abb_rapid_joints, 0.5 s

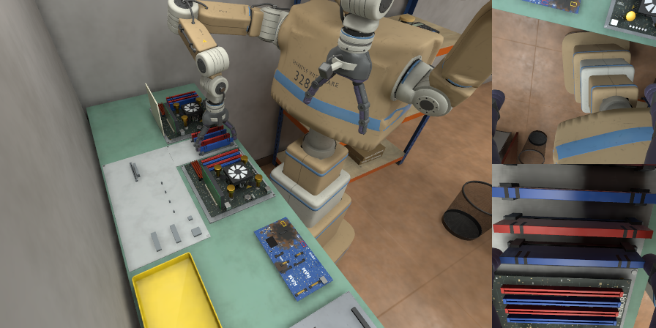R joints 105 33 -115 123 -69 -1 13, 318 -234 34, 0 0 -100, -97 26 0, 126, tips 0 -74 145, 0 71 146. L joints 160 17 -110 109 -70 62 -89, 279 153 352, 0 0 -100, 0 -100 0, 126, tips 0 75 146, 0 -74 147. Torso joints 460. Base. Camera 796 401 719, -50 -50 -71, -73 68 3
T_ROB_R: MoveAbsJ [104.6,32.9,-115.3,123.4,-69.0,-1.1,13.0], vmax, fine, tool0;
T_ROB_R: g_MoveTo 126.1;
T_ROB_R: Set_thumb [0.0,-73.6,145.0];
T_ROB_R: Set_index [0.0,71.4,146.3];
T_ROB_L: MoveAbsJ [160.1,17.2,-110.4,108.8,-69.8,61.7,-89.2], vmax, fine, tool0;
T_ROB_L: g_MoveTo 126.1;
T_ROB_L: Set_thumb [0.0,74.6,146.0];
T_ROB_L: Set_index [0.0,-74.0,146.6];
Set_torso [460.3];
Set_base [0.0,0.0,0.0];

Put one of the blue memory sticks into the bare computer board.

T_ROB_R: MoveAbsJ [104.6,32.9,-115.3,123.3,-69.0,-1.0,12.9], vmax, fine, tool0;
T_ROB_R: g_MoveTo 111.9;
T_ROB_R: Set_thumb [0.0,-63.6,149.7];
T_ROB_R: Set_index [0.0,46.7,150.5];
T_ROB_L: MoveAbsJ [160.1,17.2,-110.5,108.7,-69.8,61.7,-89.3], vmax, fine, tool0;
Set_base [-0.2,0.1,0.0];
